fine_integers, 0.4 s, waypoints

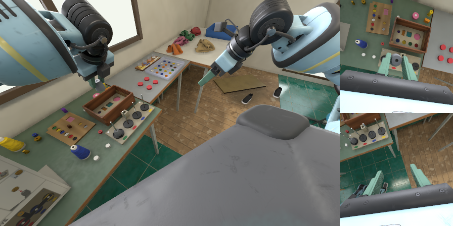R 411 -352 1121, 46 19 -87, 41 -91 2, 67. L 597 15 1118, 42 27 -87, 53 -85 0, 28. Base. Head -30 50. Camera 151 -39 1366, 56 -32 -77, -50 -87 0
41129,-35221,112109,-28877,-6271,-7651,6748,59656,1519,111830,-27916,-7961,-7480,2768,0,0,0,-5251,8734

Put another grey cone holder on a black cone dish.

41137,-35198,112105,-28867,-6272,-7655,6748,59752,-1739,103286,-28106,-7528,-7530,32,6,7,1,-5242,8732
